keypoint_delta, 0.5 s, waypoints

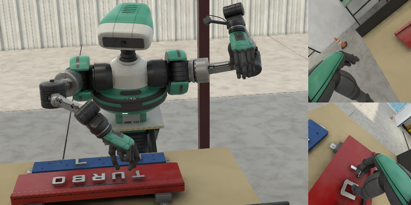R -123 717 1467, 0 100 0, 100 0 5, 25, tips 15 25 125, 24 67 125, 7 64 126, -10 40 66, -21 39 60. L 274 479 1710, 0 100 0, -11 0 99, 96, tips 15 12 123, 21 -106 124, 4 -106 125, -13 -107 122, -28 -104 102. Base. Camera 811, -1 32 95, 100 4 0

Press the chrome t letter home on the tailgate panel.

R534503504519500504480500498t500510500i500490500m500488500r500500500l500500501
